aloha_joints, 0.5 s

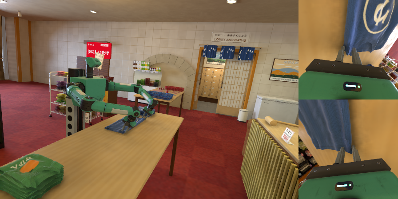R joints 84 32 -93 72 -77 101 -49, 627 -224 26, -43 1 -90, 90 -1 -43, 24. L joints 90 30 -104 71 110 -96 -51, 632 215 25, -42 1 -91, -91 1 42, 24. Torso joints 548. Base. Camera 1246 -1415 593, -33 92 -20, 93 35 10
[1.568, 0.520, -1.816, 1.235, 1.919, -1.673, -0.897, 0.22, 1.463, 0.559, -1.625, 1.251, -1.338, 1.767, -0.853, 0.22, 0.548, 0.000, 0.000, 0.000]

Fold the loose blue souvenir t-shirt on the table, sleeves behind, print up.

[1.575, 0.528, -1.811, 1.241, 1.913, -1.668, -0.898, 0.22, 1.471, 0.567, -1.624, 1.270, -1.351, 1.756, -0.842, 0.22, 0.548, 0.000, 0.000, 0.000]
